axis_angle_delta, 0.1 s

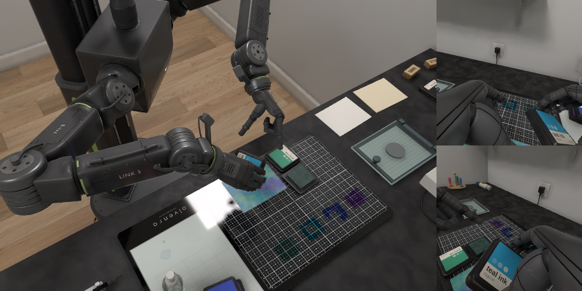R 431 -301 145, 13 55 -83, 97 -26 -2, 70, tips 13 -1 105, 18 81 105, 4 81 105, -10 81 102, -23 78 90. L 456 -227 170, -17 -73 -67, -97 22 0, 61, tips 13 11 103, 13 -89 104, 5 -37 63, -8 -34 56, -18 -33 50. Camera 473 -802 863, -13 60 -79, 98 21 0

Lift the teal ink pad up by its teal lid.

right position: 0.8 0.9 0.5; rotation: 0.71 -0.42 0.57 2.6; gripper: 5.5; thumb: 0.0 2.9 -0.1; index: -0.1 -1.6 0.1; middle: 0.0 -0.9 0.0; ring: 0.0 -0.5 0.0; little: 0.0 0.0 0.0
left position: -0.1 -0.3 0.0; rotation: -0.86 -0.46 -0.19 0.1; gripper: 6.1; thumb: 0.0 0.0 0.0; index: 0.0 0.0 0.0; middle: 0.0 0.1 0.0; ring: 0.0 0.0 0.0; little: 0.0 0.0 0.0
